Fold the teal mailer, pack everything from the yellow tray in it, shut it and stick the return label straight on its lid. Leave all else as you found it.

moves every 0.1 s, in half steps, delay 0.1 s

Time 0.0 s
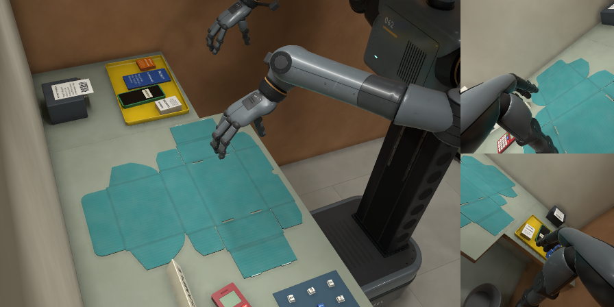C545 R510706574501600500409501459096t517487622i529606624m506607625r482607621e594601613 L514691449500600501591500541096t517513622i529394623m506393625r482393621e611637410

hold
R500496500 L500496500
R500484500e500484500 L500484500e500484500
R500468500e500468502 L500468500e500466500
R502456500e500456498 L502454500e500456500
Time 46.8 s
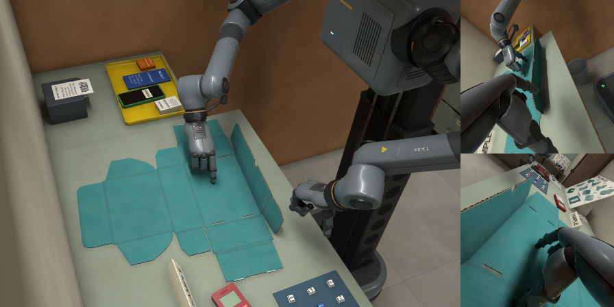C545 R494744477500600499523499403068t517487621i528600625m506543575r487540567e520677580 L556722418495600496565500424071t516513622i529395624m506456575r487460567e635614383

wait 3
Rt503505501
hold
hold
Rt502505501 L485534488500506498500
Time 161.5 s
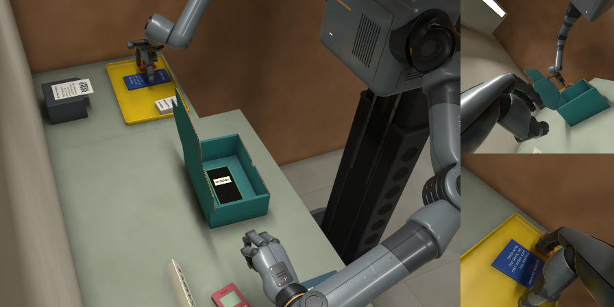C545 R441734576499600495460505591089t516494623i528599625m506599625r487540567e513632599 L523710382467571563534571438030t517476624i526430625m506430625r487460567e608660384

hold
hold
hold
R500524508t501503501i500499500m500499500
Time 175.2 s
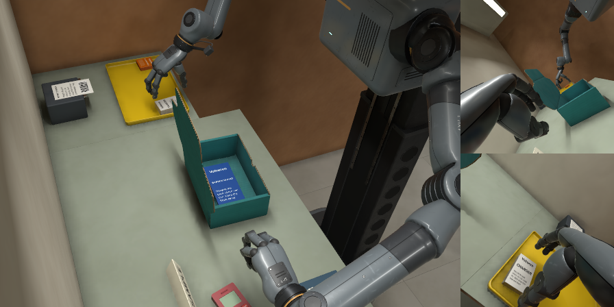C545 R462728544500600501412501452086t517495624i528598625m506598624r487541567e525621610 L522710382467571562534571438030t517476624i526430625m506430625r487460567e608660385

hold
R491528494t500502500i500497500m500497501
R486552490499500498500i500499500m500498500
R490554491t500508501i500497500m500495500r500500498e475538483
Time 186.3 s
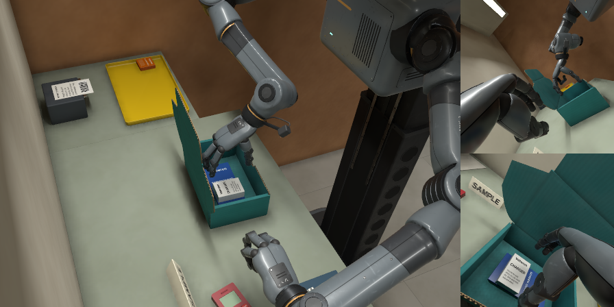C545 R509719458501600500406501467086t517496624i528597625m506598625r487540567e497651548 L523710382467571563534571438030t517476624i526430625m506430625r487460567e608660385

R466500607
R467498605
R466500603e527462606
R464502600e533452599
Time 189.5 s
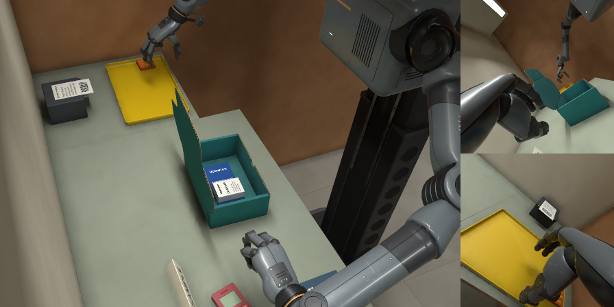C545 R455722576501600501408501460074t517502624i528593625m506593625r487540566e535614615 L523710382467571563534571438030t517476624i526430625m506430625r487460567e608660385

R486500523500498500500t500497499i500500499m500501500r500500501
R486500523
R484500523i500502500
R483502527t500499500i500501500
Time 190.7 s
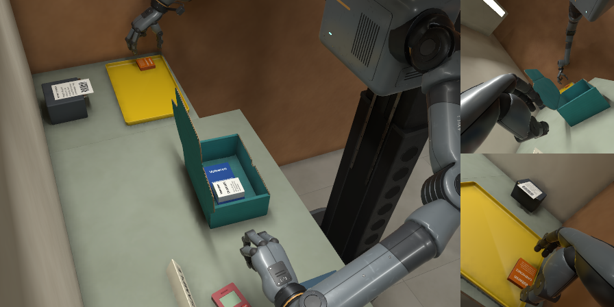C545 R439728601501600499410501456072t517503623i528591625m506591625r487540566e534633616 L522710382467571562534571438030t517476624i526430625m506430625r487460567e608660385

hold
hold
hold
hold
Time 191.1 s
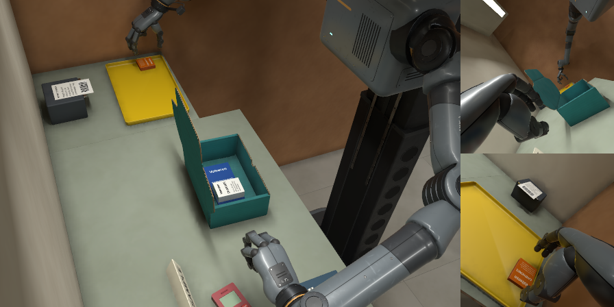C545 R439728601501600500410501456072t517503623i528591625m506591625r487540566e534633616 L523710382467571563534571438030t517476624i526430625m506430625r487460567e608660385

R500500502
hold
hold
hold
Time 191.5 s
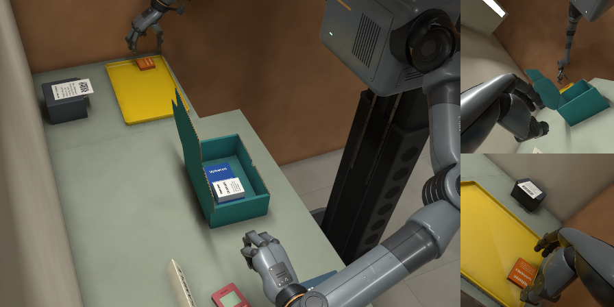C545 R439728601501600500410501456072t517503623i528591625m506591625r487540566e534633616 L523710382467571563534571438030t517476624i526430625m506430625r487460567e608660385

R494528499500502500500t500503500i500499500m500499500
R488554497500504500500t500507500i500497500m500497500r500500499
R489558495t500501500i500499500m500498500r500500501
R493546496500502502500m500499500
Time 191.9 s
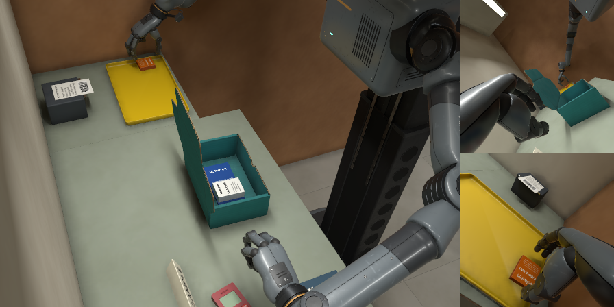C545 R437735601501600500409501458066t517507623i527589625m506589625r487540566e532639615 L523710382467571563534571438030t517476624i526430625m506430625r487460567e608660385

R499532498r500500501
R502522500
R502516500
R500516498
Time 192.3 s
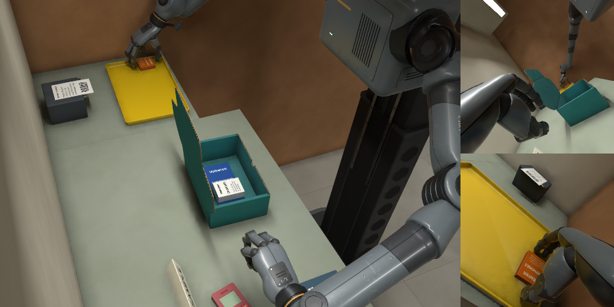C545 R437742601501600500409500459068t517505623i527589625m506589625r487540567e531646613 L523710382467571563534571438030t517476624i526430625m506430625r487460567e608660385

R500510500
hold
Rt500504500i500497500m500497500
Rt500506500i499495500m500495500
Rt500509500i499492500m500492500
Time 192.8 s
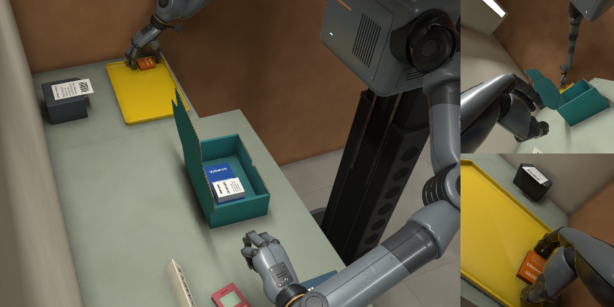C545 R437743601500600500409500459068t517504623i527589625m506588624r487540567e531647612 L523710382467571563534571438030t517476624i526430625m506430625r487460567e608660385

Rt500513500i499489500m500488500
Rt500513500i499488500m500489500
Rt500504500i500499500m500499500
R498506500t501510499i500498499m500499499r500500497
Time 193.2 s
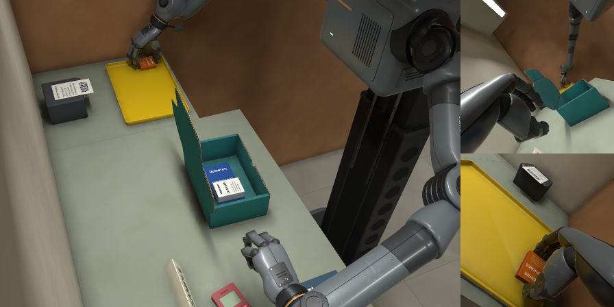C545 R437743601500600500409500459052t517511624i526579625m506578625r487540567e531647612 L523710382467571563534571438030t517476624i526430625m506430625r487460567e608660385

Rt501518498i500495499m500496498
Rt501520498i499493499m500493498r500500497
R500506498500500500500t501520497i499490499m500491498r500500497
Rr500500497
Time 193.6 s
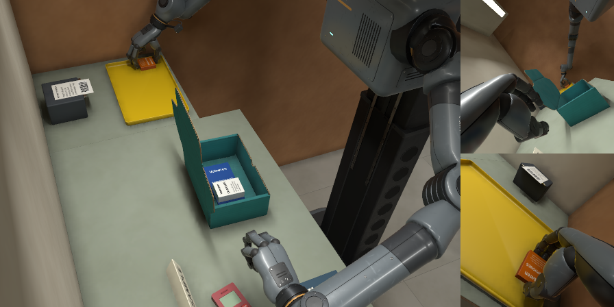C545 R437743601501600500409501459051t517512623i527579624m506579624r487540564e531647612 L523710382467571563534571438030t517476624i526430625m506430625r487460567e608660385

R500506500m500490498r500500497
Rr500500497
R500504500
R500498500r500501497
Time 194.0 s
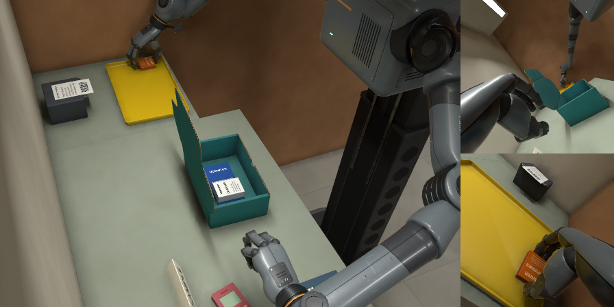C545 R437743601501600500409501459050t516512623i526579624m506579624r487540561e531647612 L523710382467571563534571438030t517476624i526430625m506430625r487460567e608660385

R502492500
R500484500
R500478500t502520498m500491499r500501498
R500464500
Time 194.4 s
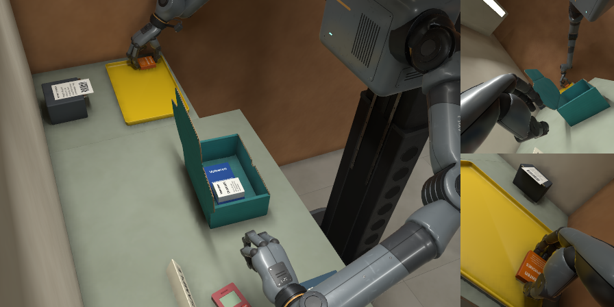C545 R437742601501600500409501459050t516512623i526579624m506579624r487541558e531645613 L522710382467571563534571438030t517476624i526430625m506430625r487460567e608660385

R503452497
R512446478
R522452454
R531468427500502500500
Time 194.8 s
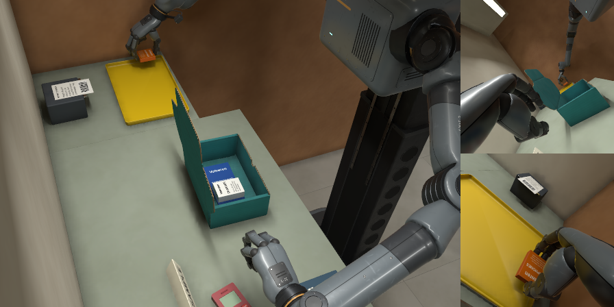C545 R438733599500600500409500459050t516513624i526579624m506579625r487542556e532636615 L523710382467571563534571438030t517476624i526430625m506430625r487460567e608660385

R535484410
R536492408
R536494414500502498500
R527496435
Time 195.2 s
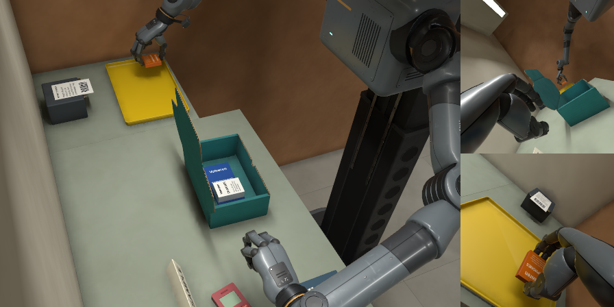C545 R445728581500600500408500460050t516513624i526579624m506579625r487542556e532625615 L523710382467571563534571438030t517476624i526430625m506430625r487460567e608660385

R516496461
R513500474
R510498478498500500500
R508498477
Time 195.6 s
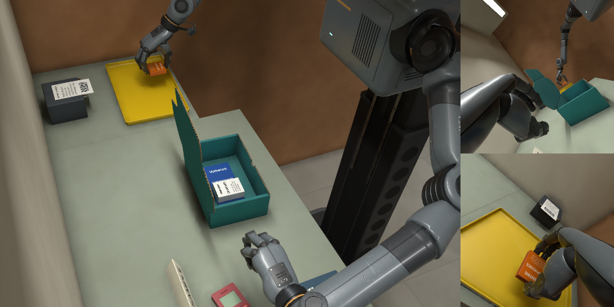C545 R450727571501600501408501461050t516513624i526579624m506579625r487542556e528619612 L523710382467571563534571438030t517476624i526430625m506430625r487460567e608660385

R508500477
R509500473
R511500472499502498500
R510498476500502498500e469466469
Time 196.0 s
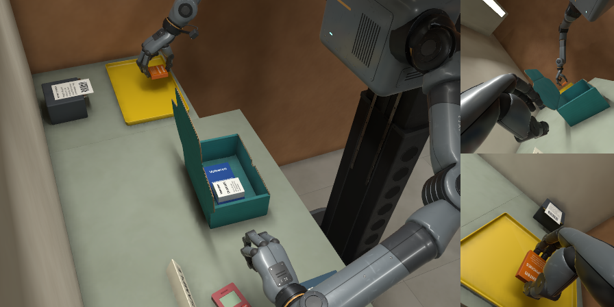C545 R452727566500600500408500461050t516513624i526579624m506579625r487542556e525616609 L523710382467571563534571438030t517476624i526430625m506430625r487460567e608660385

R511494474e469464467
R510492468500500502500e484480481
R515498467502500500500e499496498
R517502467e498502500
